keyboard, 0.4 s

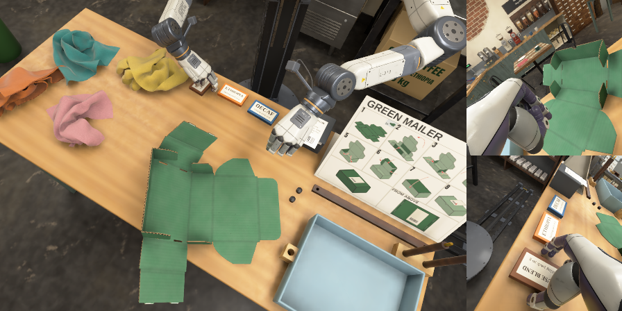R -47 868 712, 8 99 11, 83 0 -56, 75, tips 15 3 125, 24 91 125, 6 95 125, -10 40 62, -21 39 56. L 147 681 352, -28 95 -17, 61 31 73, 0, tips 21 -44 80, 18 -48 125, 6 -43 74, -10 -41 66, -22 -39 60. Base. Camera 884, 6 90 43, 100 -7 0

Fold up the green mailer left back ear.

R> d17 r41 s38 k2 e6 j4 x23 thumb 0 11 0 index 0 -13 0 middle 0 -13 0 ring 0 0 4 little 0 0 1
